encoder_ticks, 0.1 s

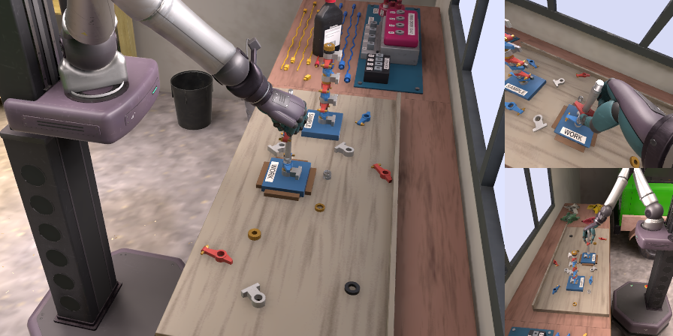R joints 51 47 58 128 40 -16 -54, 478 90 178, -2 37 -93, 100 5 0, 10, tips 16 29 124, 16 63 125, 7 44 63, -10 42 56, -22 41 51. Torso joints 704. Base. Camera 661 -987 864, -20 78 -59, 97 24 0
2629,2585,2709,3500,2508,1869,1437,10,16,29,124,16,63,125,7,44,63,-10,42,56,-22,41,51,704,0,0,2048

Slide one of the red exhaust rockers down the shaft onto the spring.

2626,2721,2690,3487,2423,1788,1417,0,16,44,119,18,50,120,7,44,63,-11,42,56,-21,41,51,705,0,0,2048
